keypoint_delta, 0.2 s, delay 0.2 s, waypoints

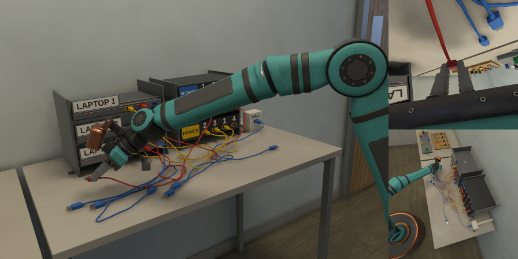R -314 408 902, -76 64 -7, 9 0 -100, 16. Camera 471, -1 30 96, 100 5 0

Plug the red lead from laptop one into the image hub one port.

R585442491506499520496499551
